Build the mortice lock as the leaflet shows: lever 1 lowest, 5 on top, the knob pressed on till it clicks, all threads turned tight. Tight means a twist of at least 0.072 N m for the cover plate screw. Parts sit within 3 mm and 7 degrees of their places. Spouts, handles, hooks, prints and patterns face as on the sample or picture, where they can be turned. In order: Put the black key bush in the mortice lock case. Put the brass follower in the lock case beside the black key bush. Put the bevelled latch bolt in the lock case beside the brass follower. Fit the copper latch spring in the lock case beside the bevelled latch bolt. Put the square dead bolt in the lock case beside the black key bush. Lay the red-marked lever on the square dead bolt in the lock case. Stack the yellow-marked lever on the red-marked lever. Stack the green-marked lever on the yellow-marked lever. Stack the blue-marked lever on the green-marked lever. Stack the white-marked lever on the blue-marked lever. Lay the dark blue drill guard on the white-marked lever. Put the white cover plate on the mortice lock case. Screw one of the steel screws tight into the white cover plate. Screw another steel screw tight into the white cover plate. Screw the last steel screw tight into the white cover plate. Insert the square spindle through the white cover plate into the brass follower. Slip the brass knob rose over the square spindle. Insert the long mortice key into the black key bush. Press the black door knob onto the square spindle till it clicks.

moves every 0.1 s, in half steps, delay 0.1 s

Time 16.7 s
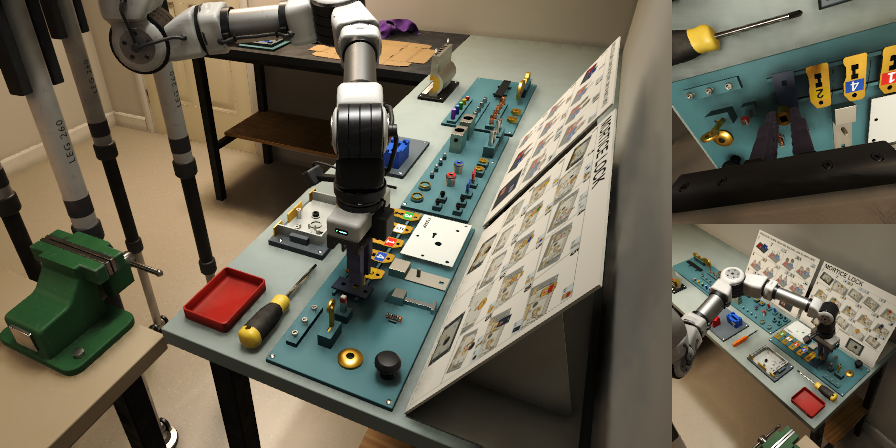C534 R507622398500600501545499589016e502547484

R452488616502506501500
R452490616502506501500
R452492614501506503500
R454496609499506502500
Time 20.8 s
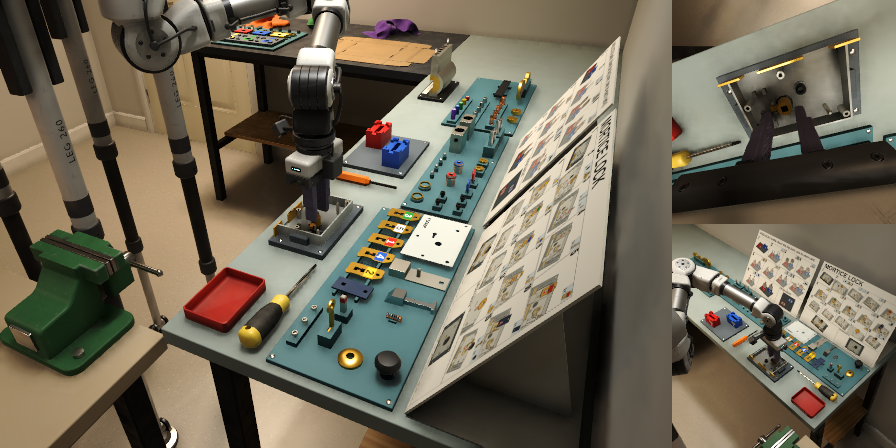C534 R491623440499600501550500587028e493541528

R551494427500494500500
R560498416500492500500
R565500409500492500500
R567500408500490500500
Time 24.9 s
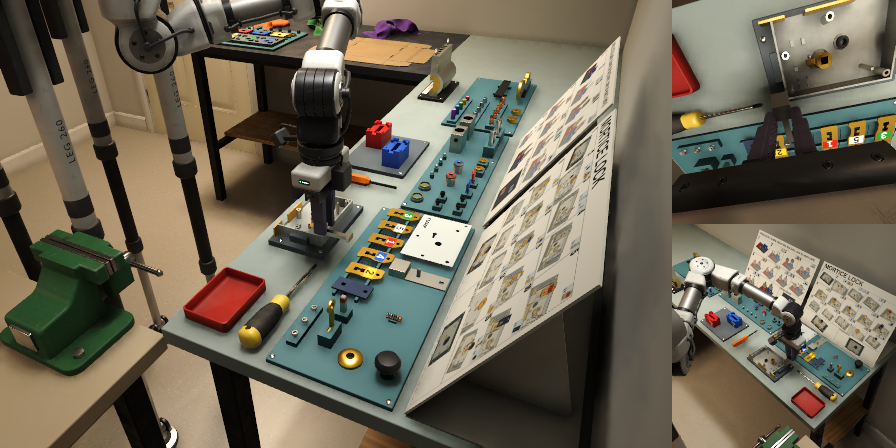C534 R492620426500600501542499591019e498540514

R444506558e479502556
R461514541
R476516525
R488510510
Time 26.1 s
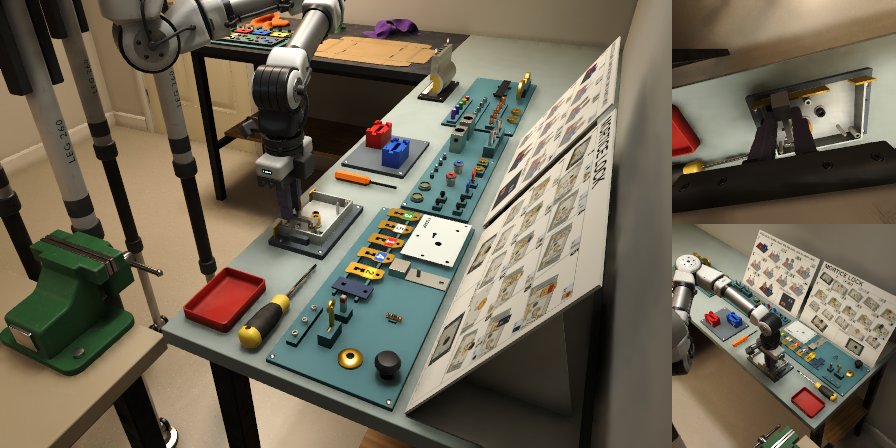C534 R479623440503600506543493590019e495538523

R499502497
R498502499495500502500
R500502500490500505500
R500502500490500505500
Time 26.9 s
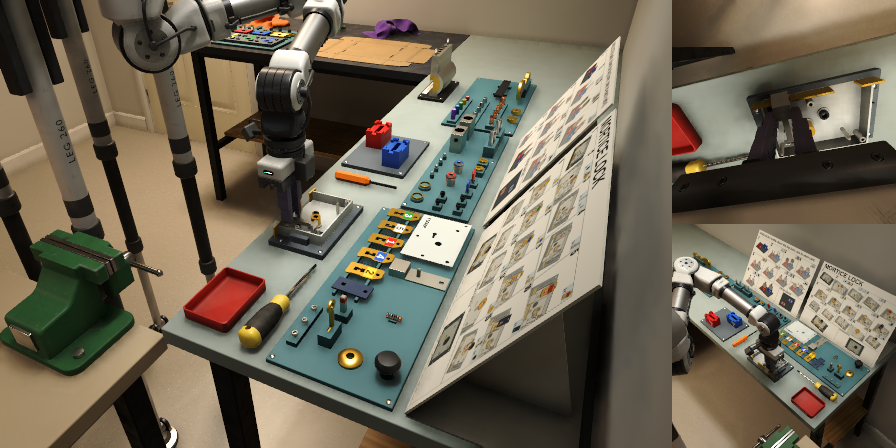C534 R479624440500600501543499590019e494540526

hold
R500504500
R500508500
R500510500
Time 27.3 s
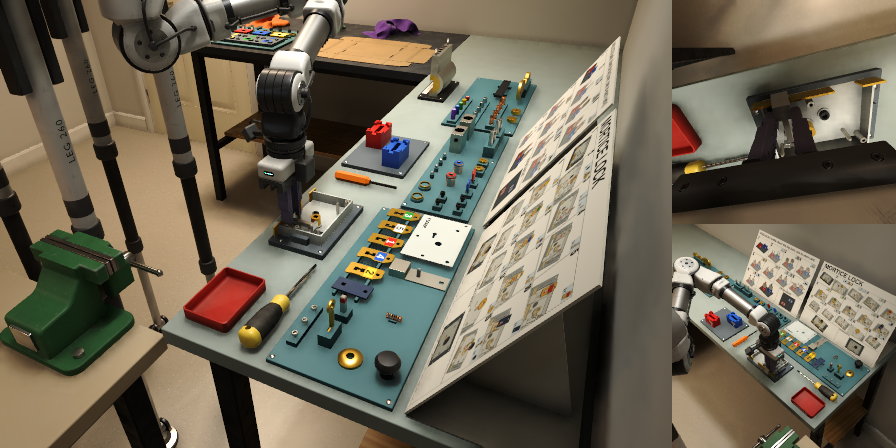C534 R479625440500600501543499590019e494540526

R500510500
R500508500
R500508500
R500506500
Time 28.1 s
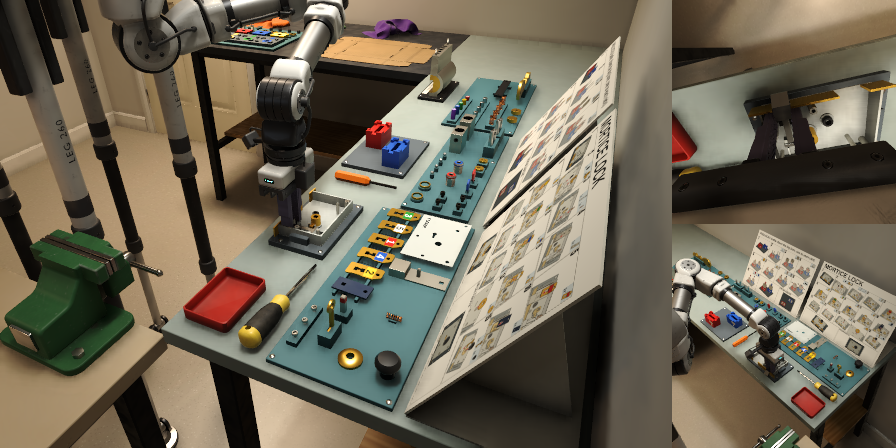C534 R479628440500600501543499590019e494542525

hold
R500502500500500500510
R500502500500500500504
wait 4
R500492500
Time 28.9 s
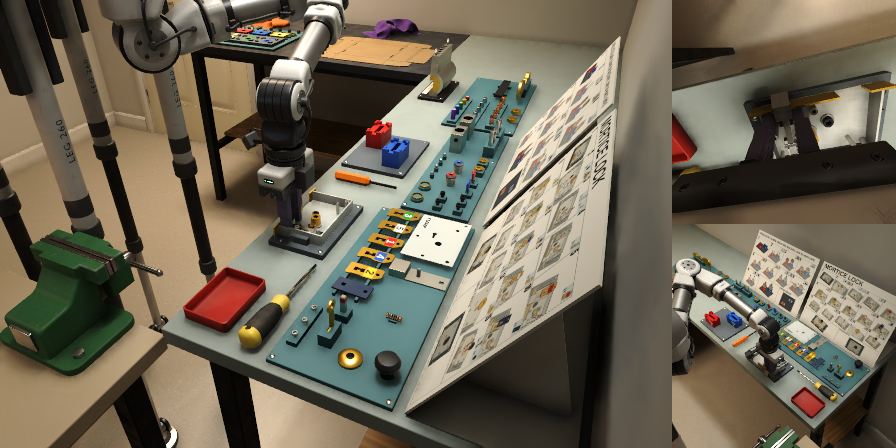C534 R479628440500600501543499590023e494542525

R500478500
R507470494
R517474479
R532482456
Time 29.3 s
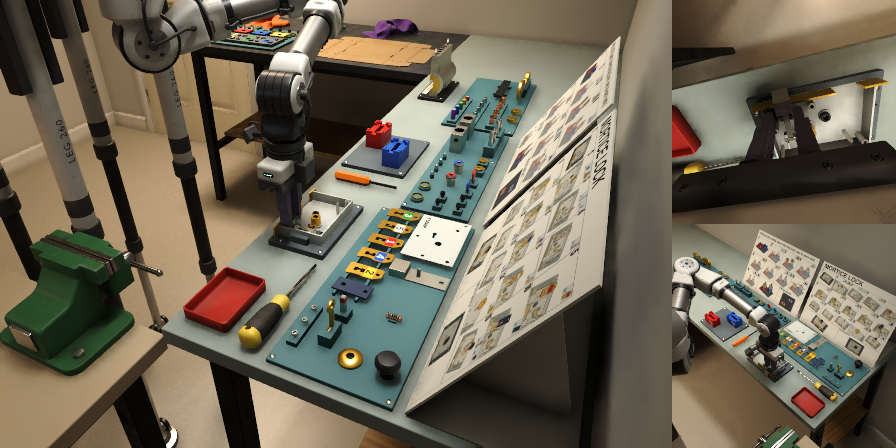C534 R479624440500600501543499590023e494540525

R548490435
R564498417
R572502406
R577504399
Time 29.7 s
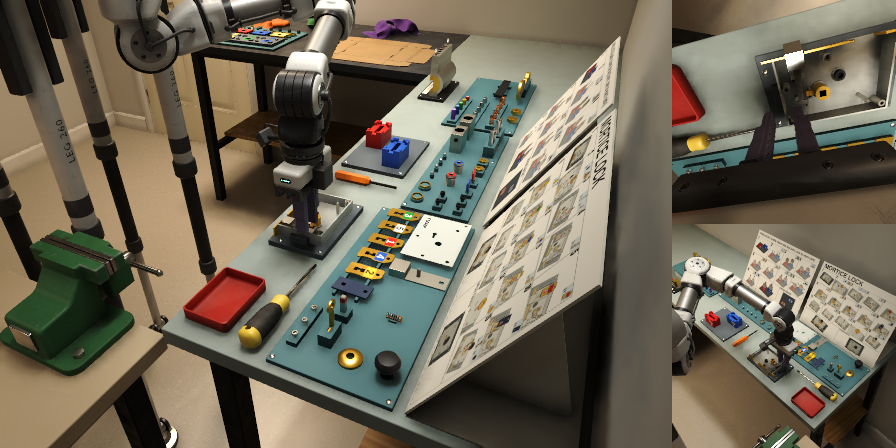C534 R489622427500600502543499590023e498541514

R578504395500498500500
R578504395
R578504395
R573506404
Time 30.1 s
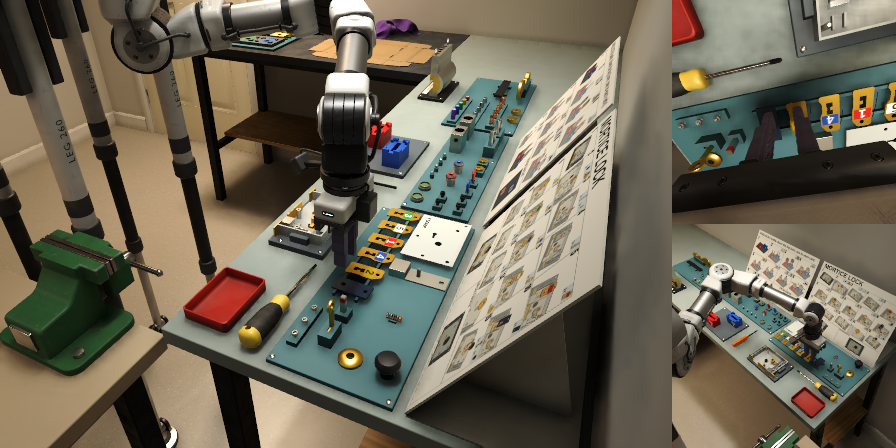C534 R505623404499600502542498591023e502545492

R564510415
R551516434
R533520457
R519518477499498497500
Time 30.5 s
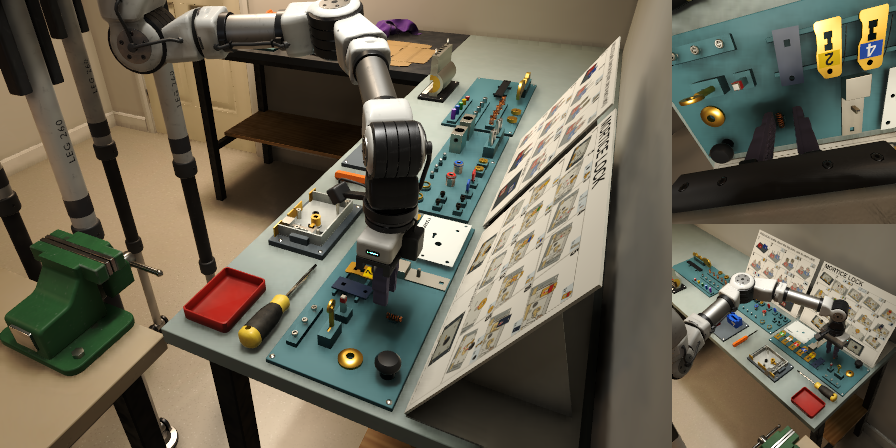C534 R518625386499600503542498591023e501550473

hold
R503502499498500499500
hold
hold
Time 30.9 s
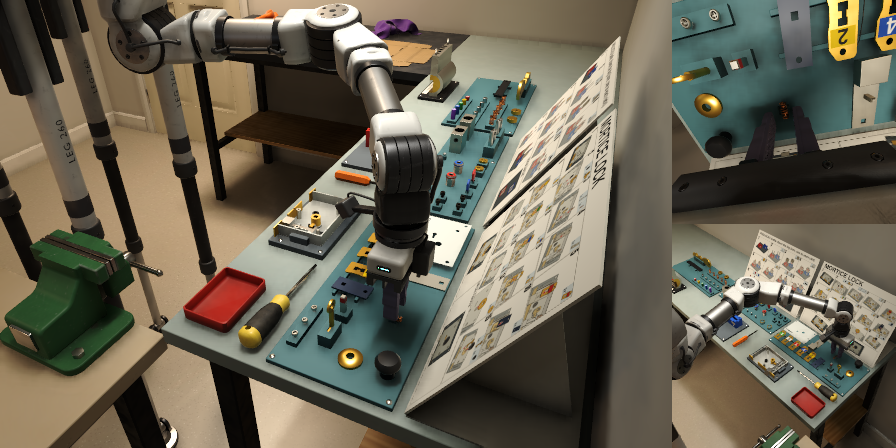C534 R521628383500600502542498591023e500552469

R500508500500502500500
R500516500
R500520500500502500500
R500518500
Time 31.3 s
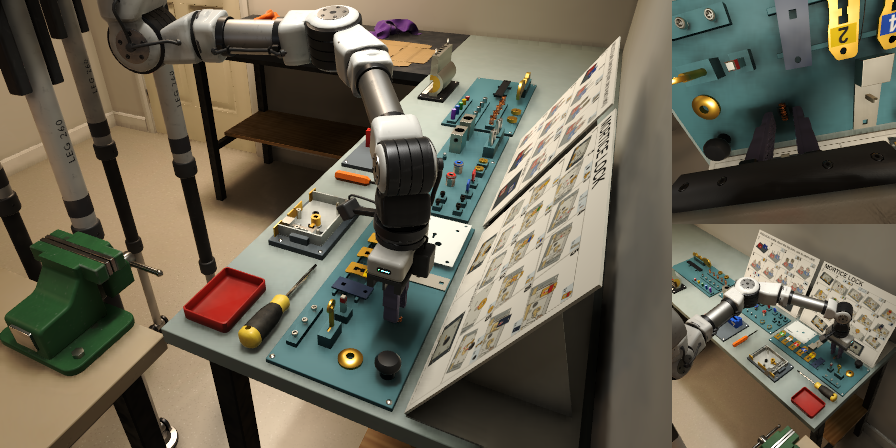C534 R521629383500600502543499590023e500553469

R500510500
hold
hold
R500500500500500500477
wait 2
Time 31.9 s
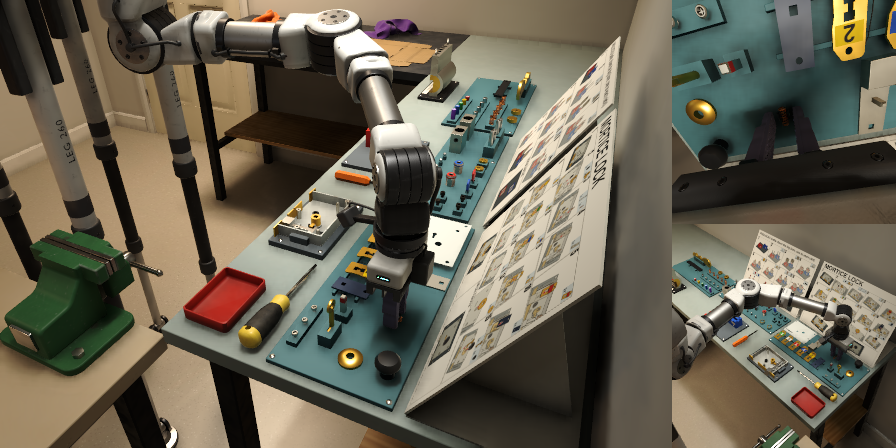C534 R521632383500600502543499590023e500554469

hold
hold
hold
R499494502
R498482506
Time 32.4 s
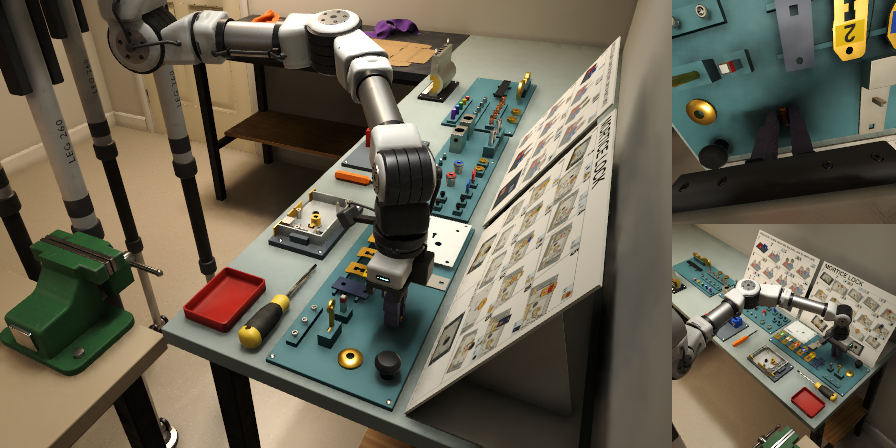C534 R521632383500600502543499590015e501555469

R488472519
R475462542
R457454574
R496488505500500500500 B500500500
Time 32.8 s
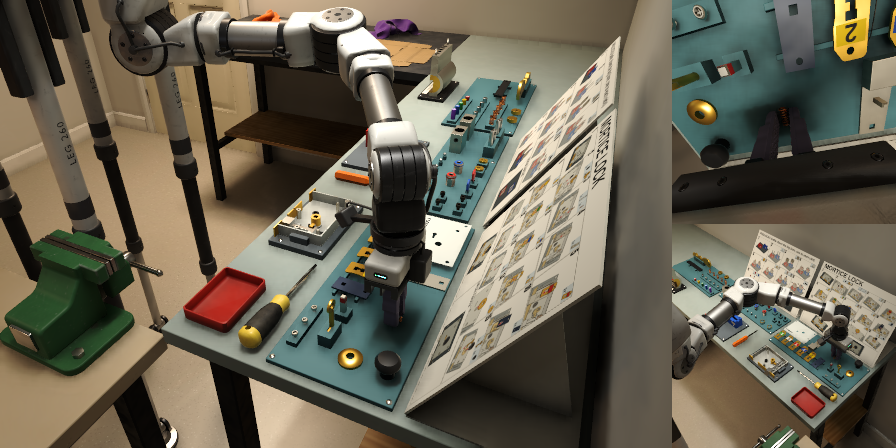C534 R521632383502600499544500590015e501553473

hold
hold
hold
hold
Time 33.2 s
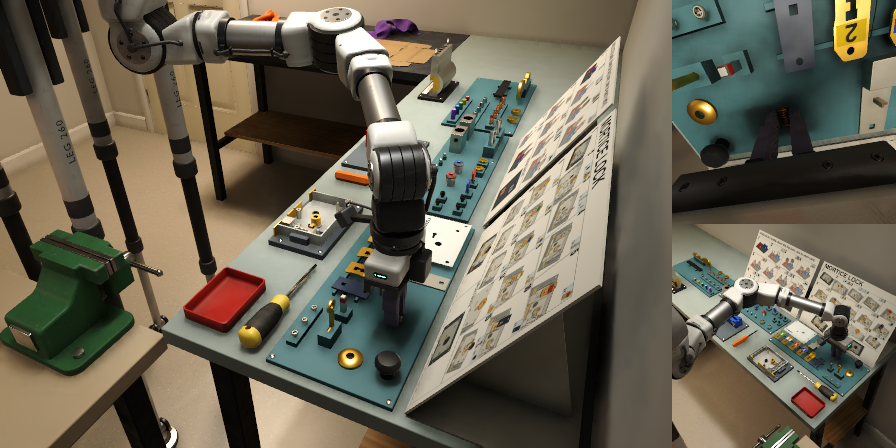C534 R521632383502600498544501590015e501554472

R496490505
R497492503
R497492501
R499494502
R500496500
R500498500
R500498500500500500510
R500498500500500500504
hold
R500498500503500503500
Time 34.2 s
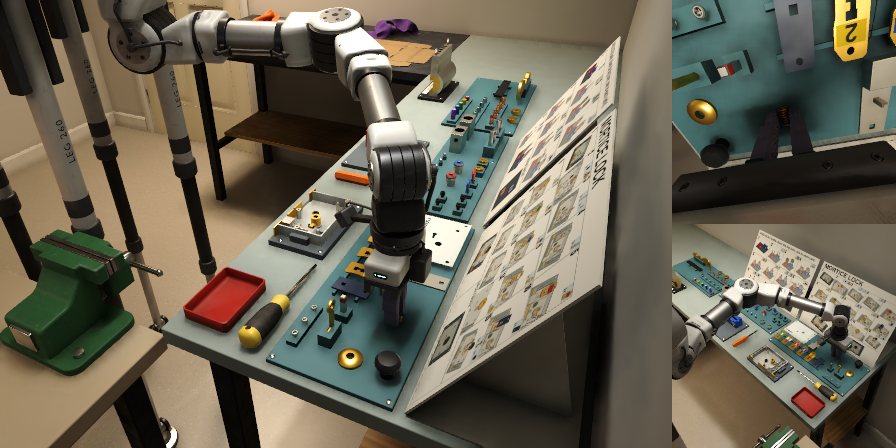C534 R520632383502600499544501590015e501554472

R500496500507500505500
hold
hold
hold
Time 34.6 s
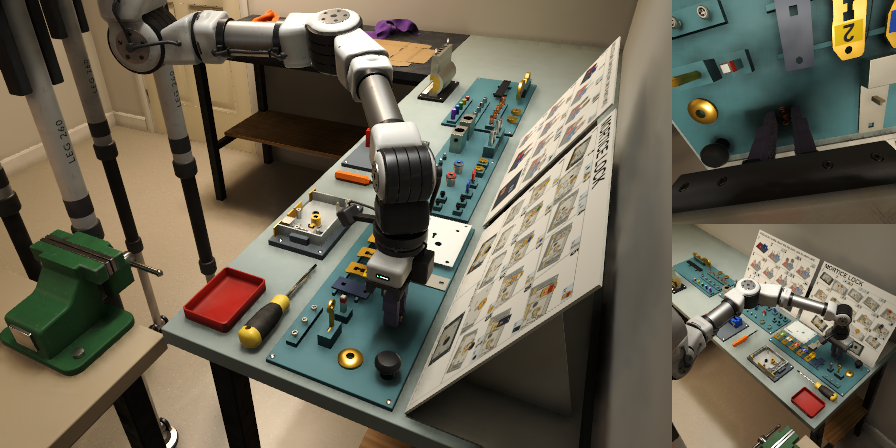C534 R521631383500600502544499590019e501554469

hold
hold
R498500499500500500492
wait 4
R502502501
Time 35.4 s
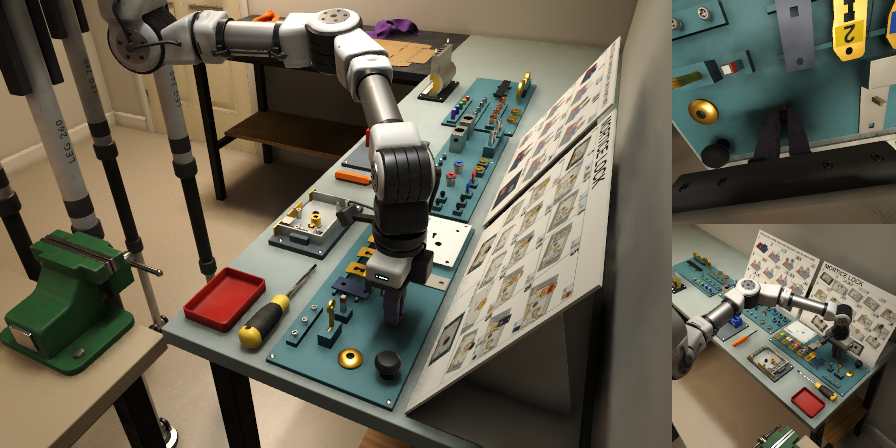C534 R520631383500600502544499590011e501554469

hold
R500502500
hold
hold
R500500500500498500489
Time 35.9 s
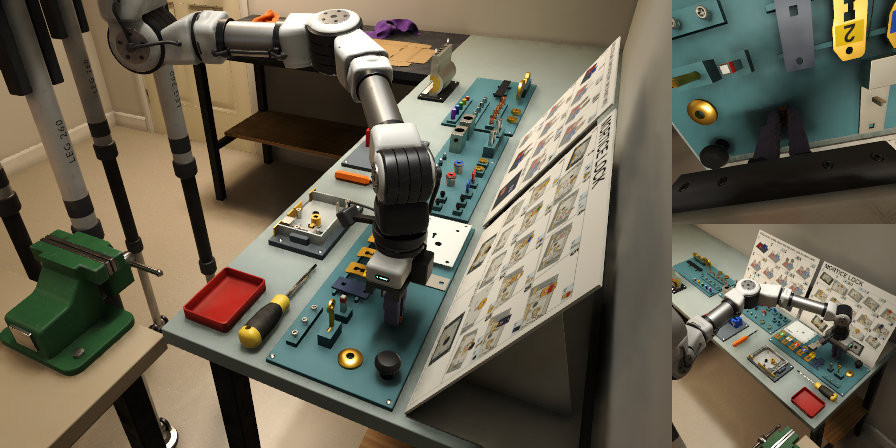C534 R520632383500600502544499590011e501554469

hold
R500500500500500500500
hold
hold
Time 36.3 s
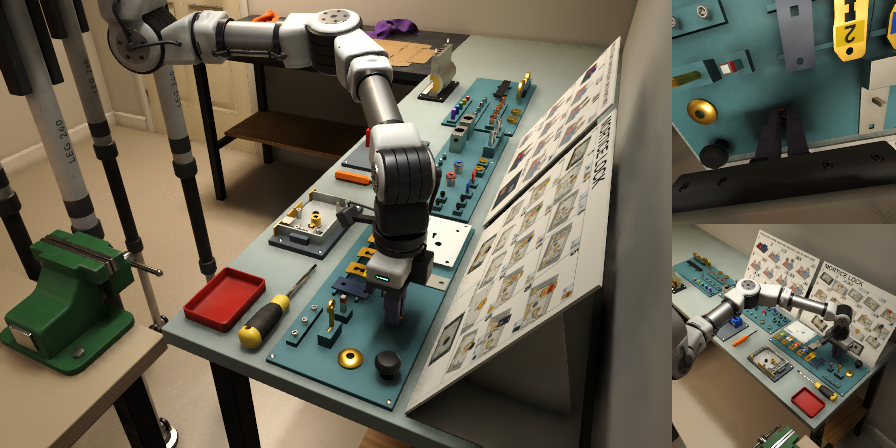C534 R520632383500600502543499590008e501554469

hold
R500498500
R499488502
R495478509
R483474528
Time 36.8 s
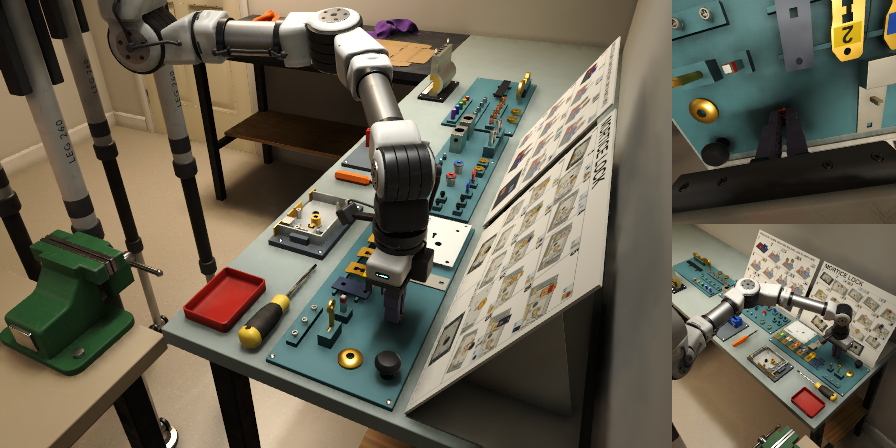C534 R520630383500600501543499590008e501554470

R470476551
R459480574
R448484592
R440486601
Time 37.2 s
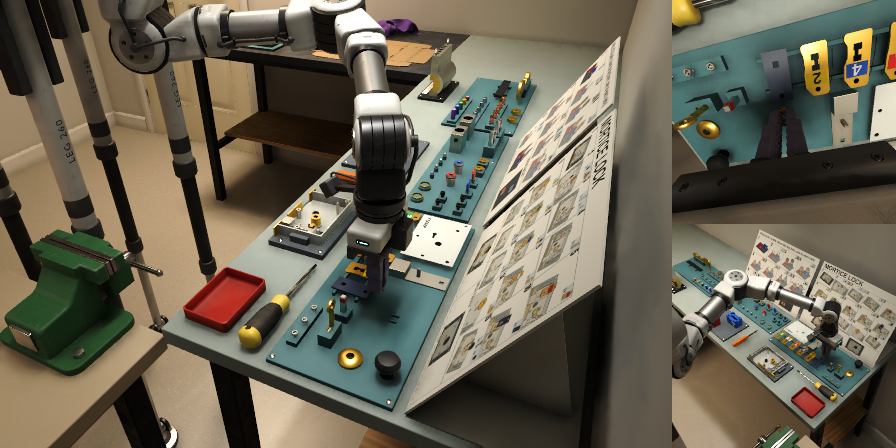C534 R513625396500600501543499590008e502549481

R438488607
R437488609
R439490605
R446494591
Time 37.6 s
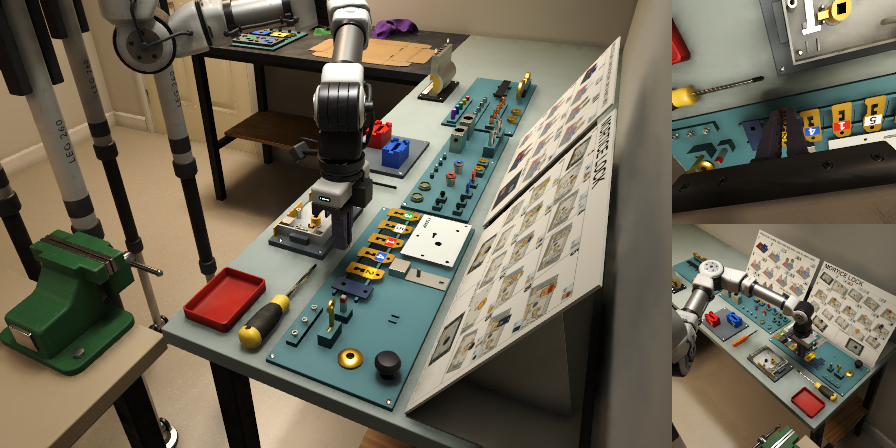C534 R501622418500600500543499590008e501543504

R456500575
R469510553
R482516532
R492510514
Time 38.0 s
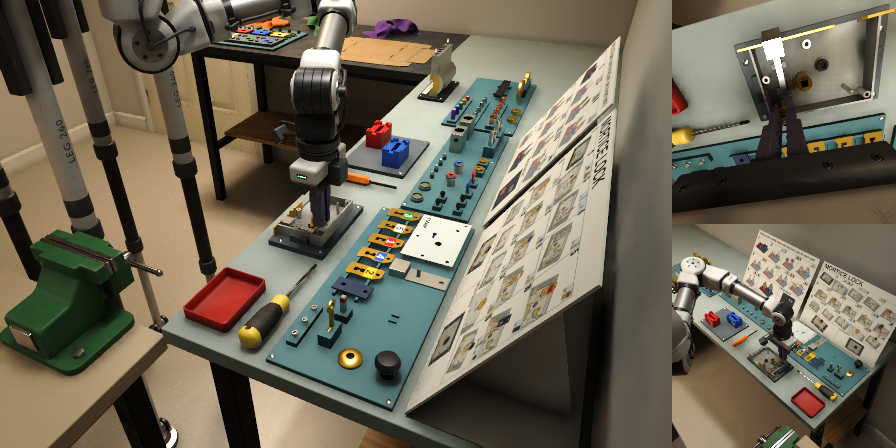C534 R492623433500600501543500590008e496540520

hold
R500500500
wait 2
R502504501
R502508501
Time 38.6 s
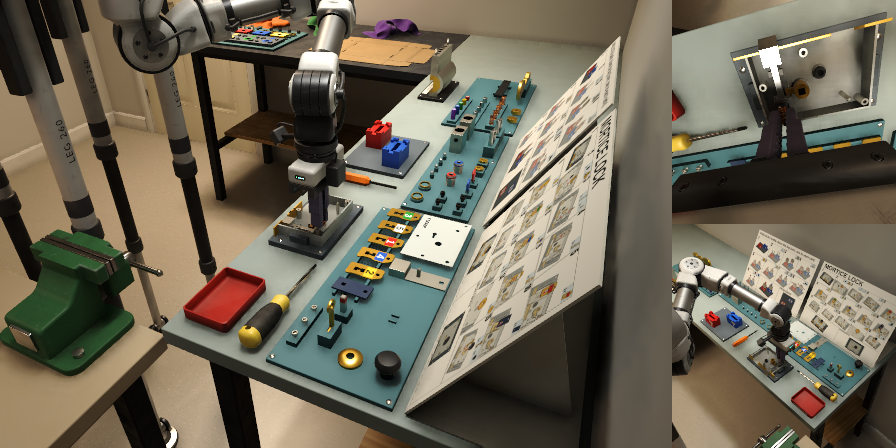C534 R492624434500600501543499590008e496541521

R502510501
R500510500
R503508499
R503508497
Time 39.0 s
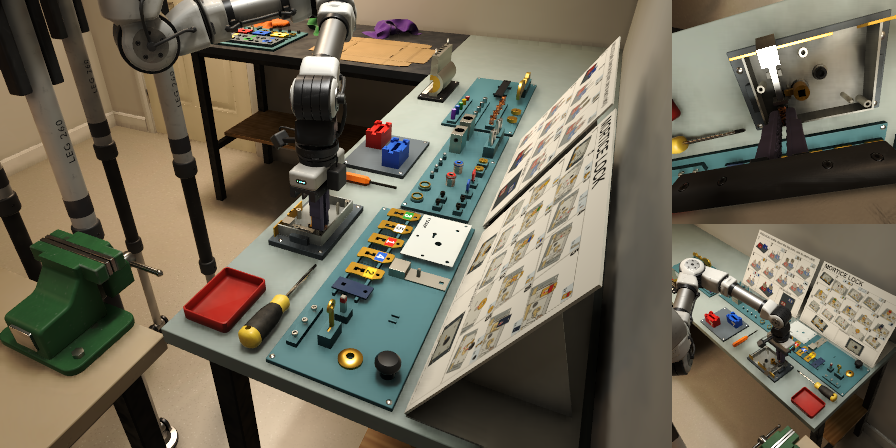C534 R492626434499600501543499590008e496542521

R503508499
R503510499
R503510499
R502510501
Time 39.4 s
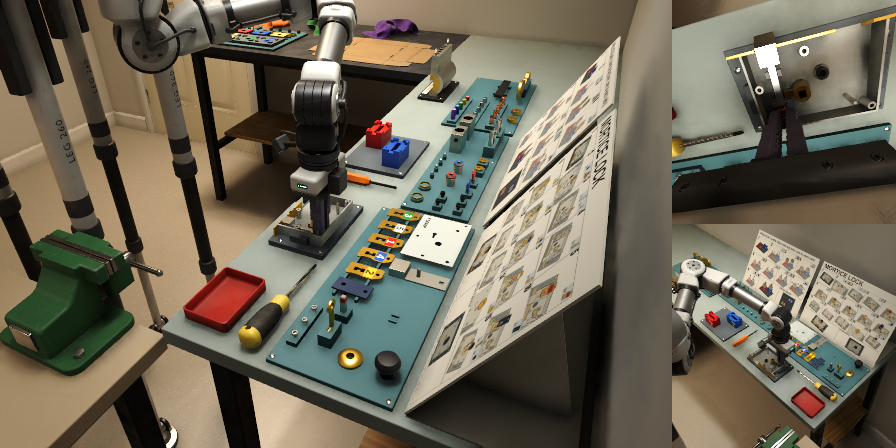C534 R492627434499600501543499590008e496543521

R500510500
R500508500
hold
hold
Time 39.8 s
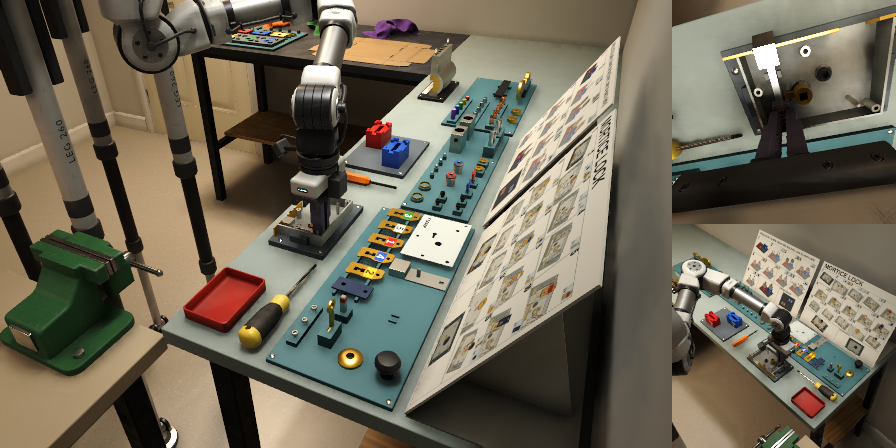C534 R492629434500600501543499590008e496544521

R502502501500502500510
R502502501500502500504
hold
R500498500
R499494497
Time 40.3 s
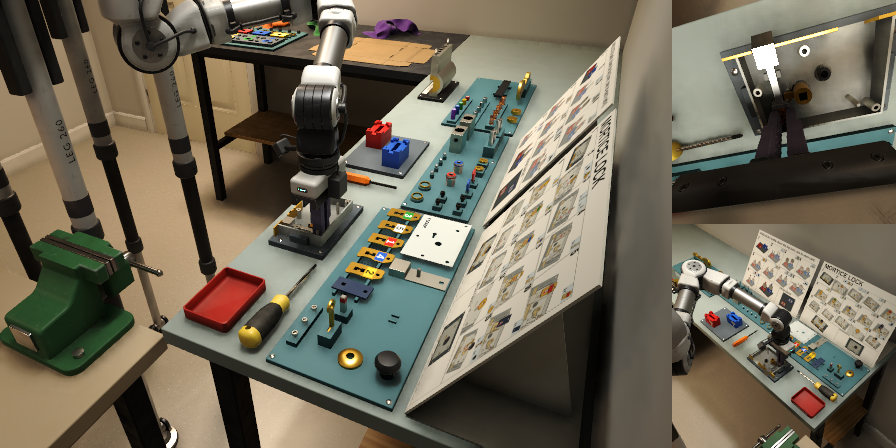C534 R493629434500600501544499590013e496544521

R500490500
R500488504500498500500
R503488508
R505490510
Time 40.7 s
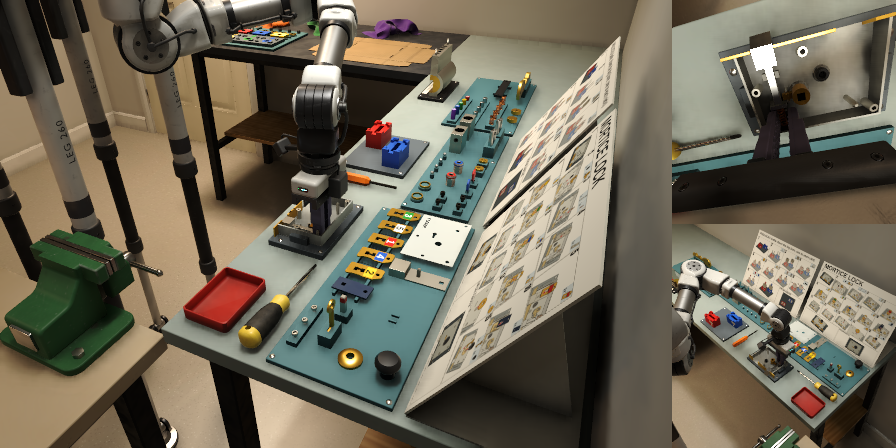C534 R493629434499600501543499590012e496543521

R503502508
R501510503
R500512500
R499514502
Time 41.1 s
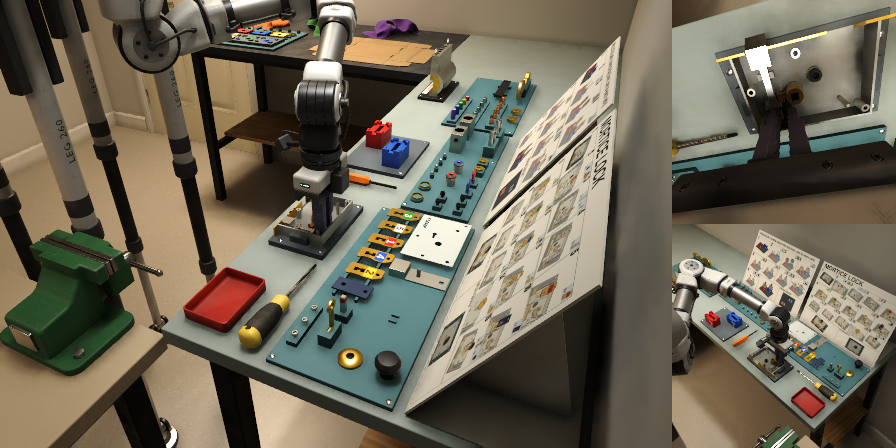C534 R493628436499600501543499590012e496543523

hold
hold
R499494502
R502480501
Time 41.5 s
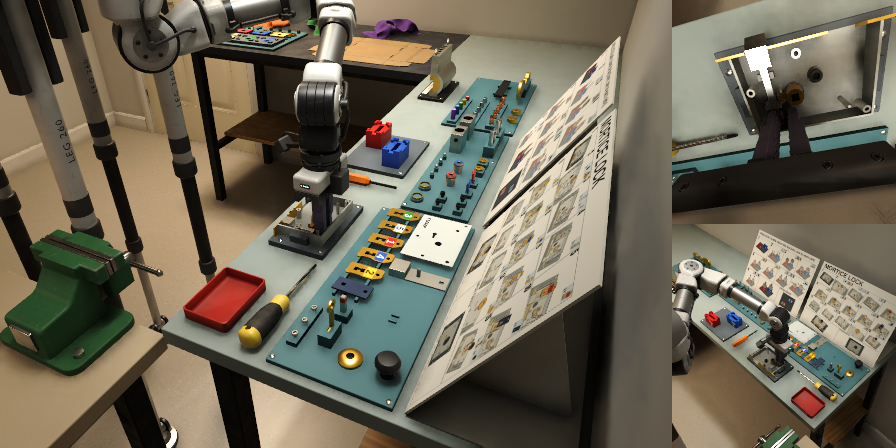C534 R493628436500600500543500590012e496543523

R508470495
R518472487
R537480471
R557486457
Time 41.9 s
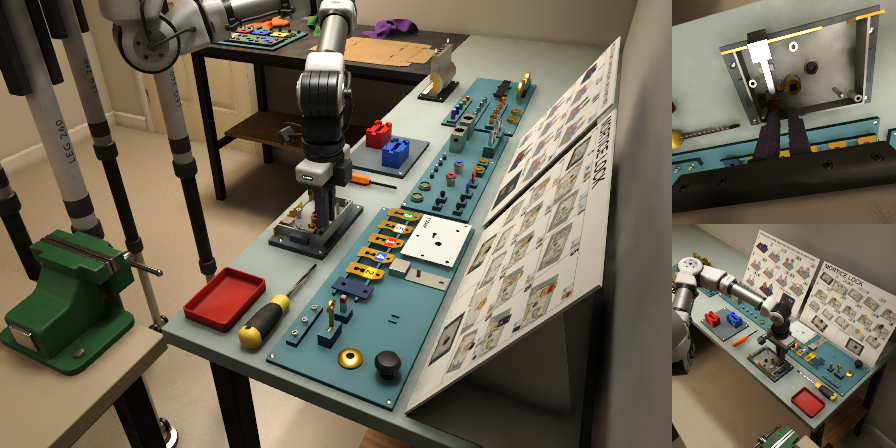C534 R495623435499600501543499590012e495541522

R575492443
R589496433
R595500429
R595502429
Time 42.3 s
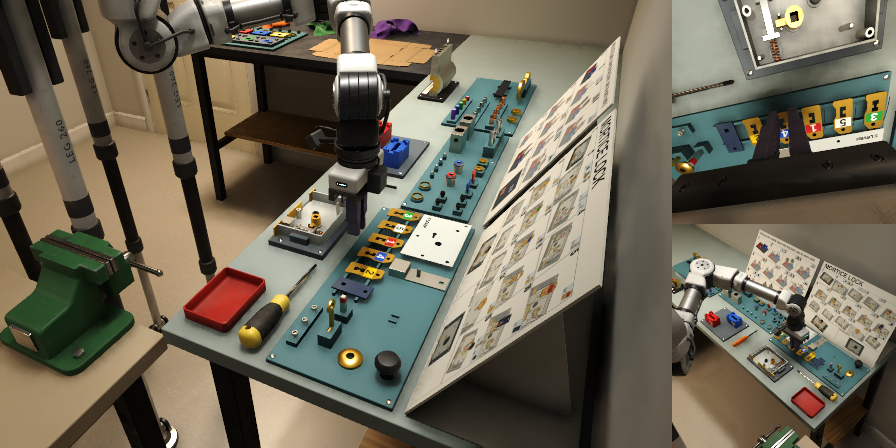C534 R510622423499600501543499590012e499543510

R586504436
R571510448
R550516465
R530518477
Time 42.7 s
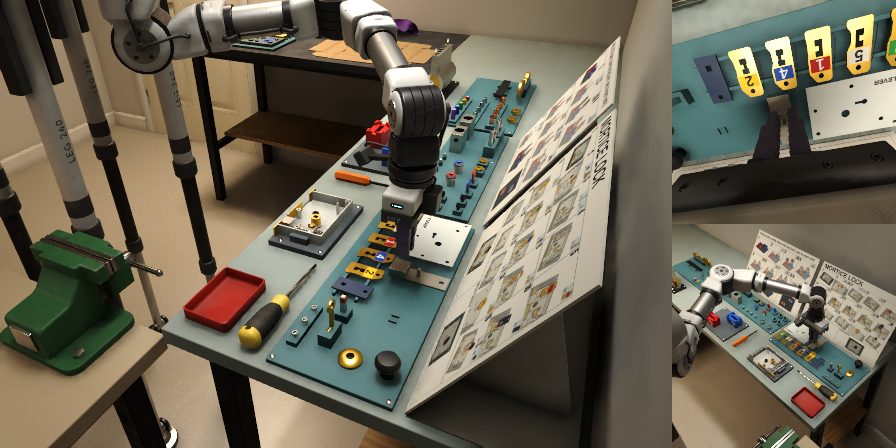C534 R528623409499600502543499590012e502547494

R515512489
hold
hold
hold
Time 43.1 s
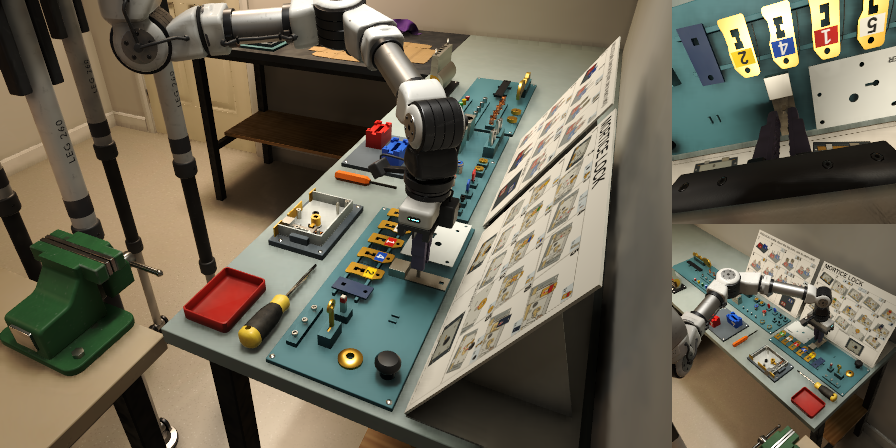C534 R532625406499600502543499590012e503549490

R499510502
R499520502
R499524502
R500520500
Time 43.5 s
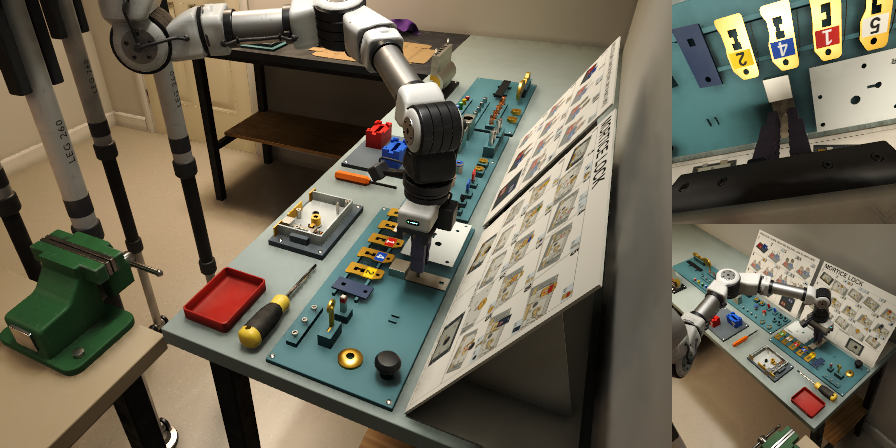C534 R532627406499600502543499590012e503550490

hold
hold
hold
R500500500500500500488
hold
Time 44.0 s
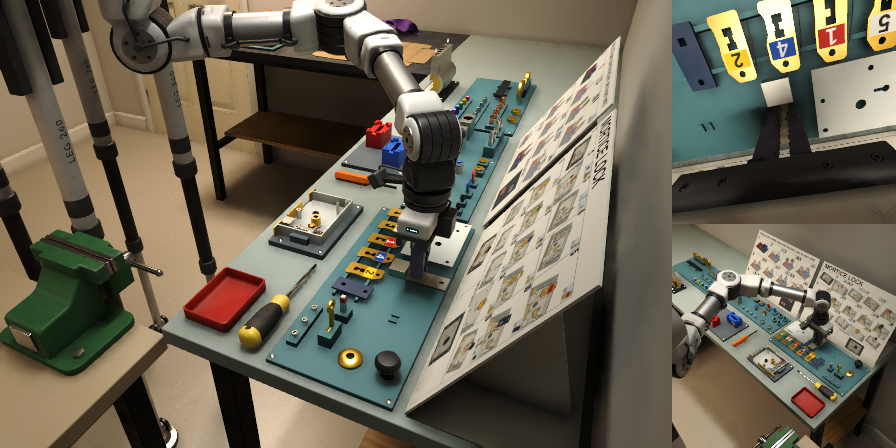C534 R532630406499600502543499590012e503552490

hold
hold
hold
hold
R500494500
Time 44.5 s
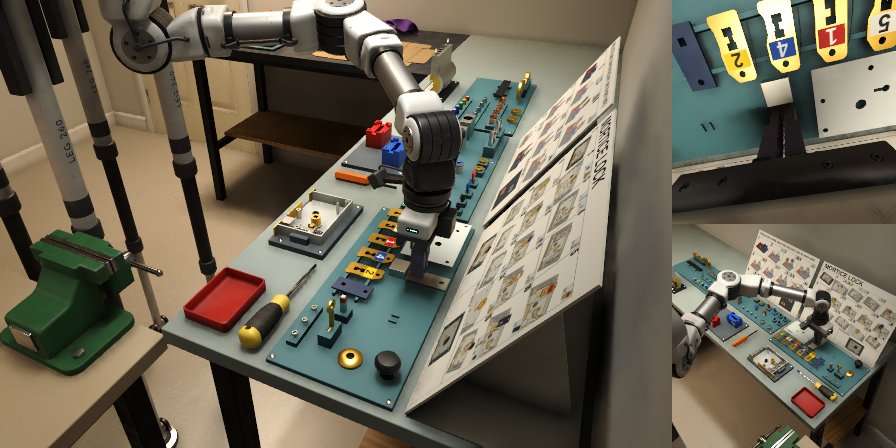C534 R532630406499600502543499590005e503552490

R499482504
R491470512
R477464526
R461466545
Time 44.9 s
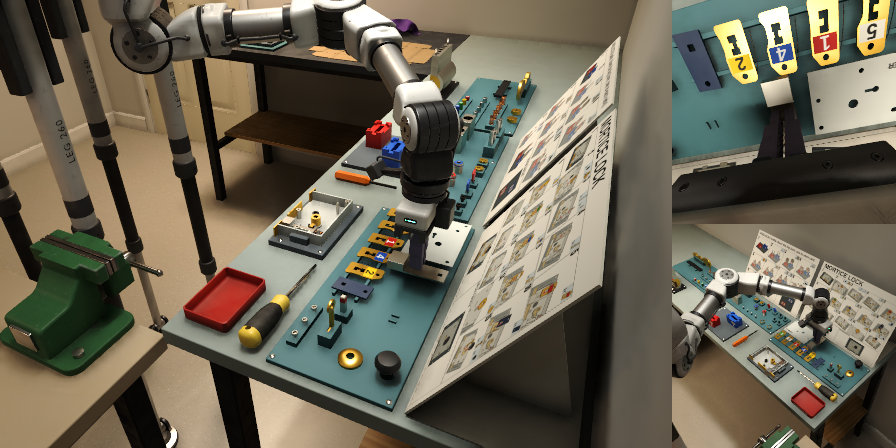C534 R531626408499600501543499590005e503550491

R446472563
R434482578
R427488586
R424490587
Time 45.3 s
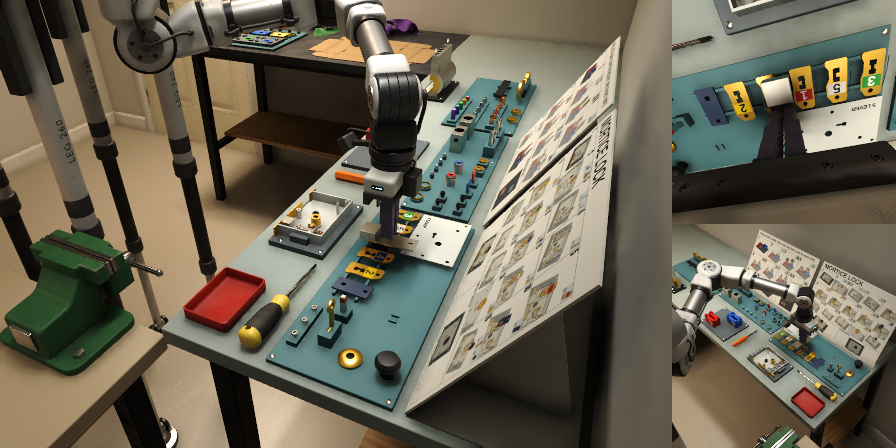C534 R519621423500600501543499590005e500543507

R424492589
R424494589
R427494586
R434496578
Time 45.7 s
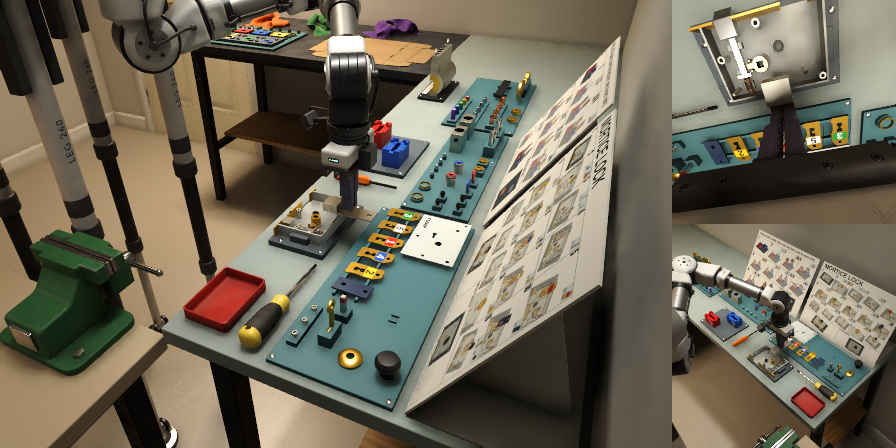C534 R503619441500600501543499590005e493539527

R443500566499502502500
R456508549
R472514534
R485514518
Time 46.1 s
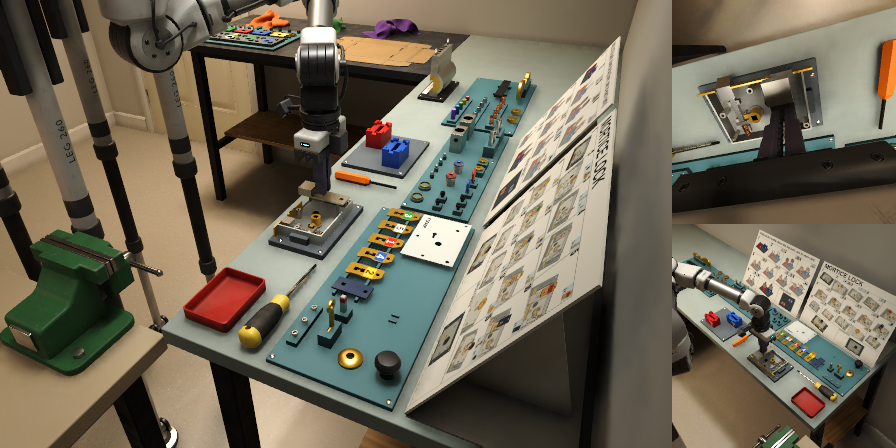C534 R492619454499600500544500590005e484536541

R493506506
hold
hold
R502502501503500499500
R502506501505500498500
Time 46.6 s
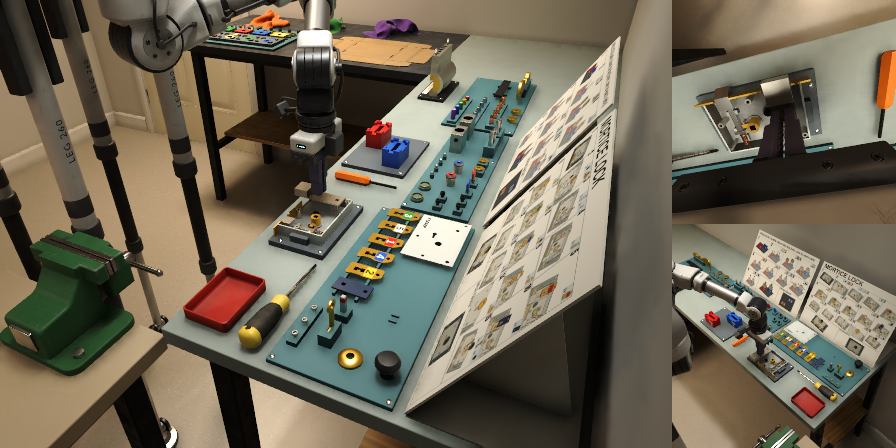C534 R491621456499600500544500590005e483537543

R500506500505502498500
R500506500
R500506500504500500500
R500504500505498498500
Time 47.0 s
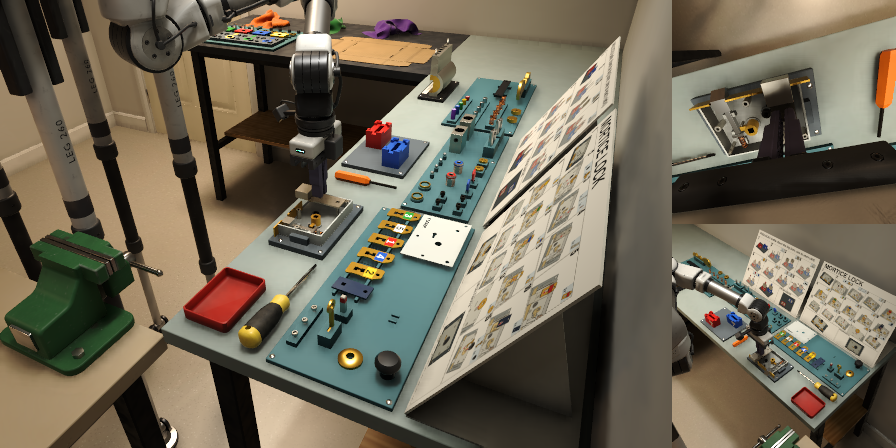C534 R491622456501600503544497590005e484537541

R499502497503496497500
R498502499501494498500
R500502500497496501500
R500502500494498504500
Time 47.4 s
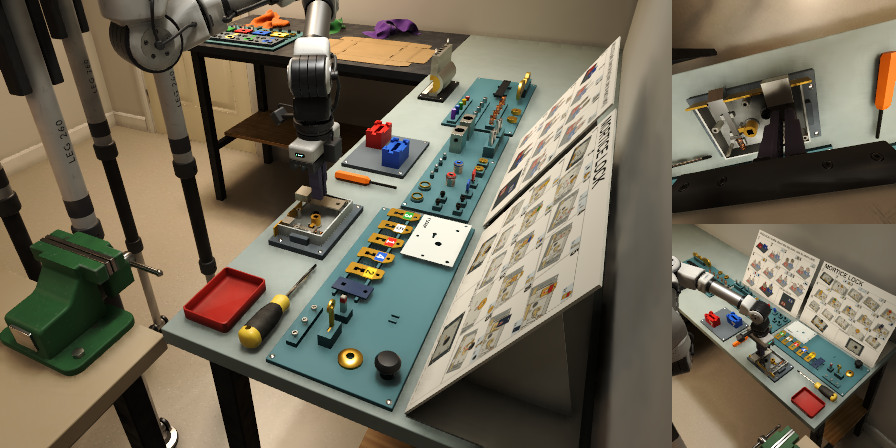C534 R491623456502600506542494591005e485536539

R500502500492500503500
R500504500492502503500
hold
hold
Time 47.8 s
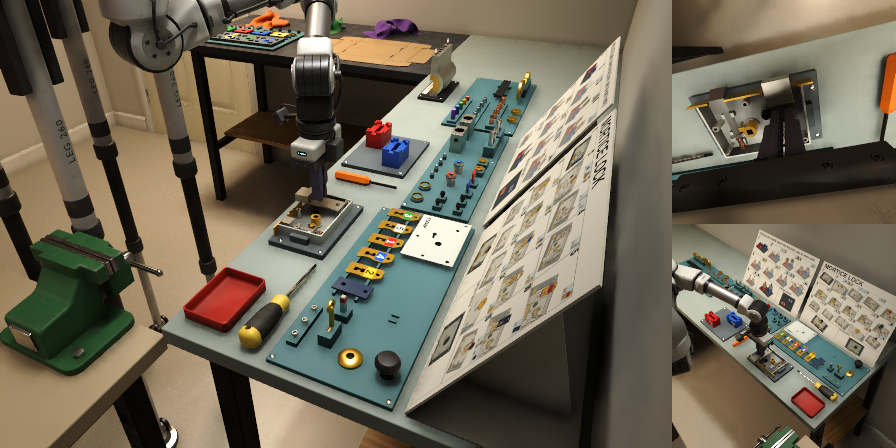C534 R491624456499600501542500591005e484538542

hold
R499504502
R499510502
R500514500
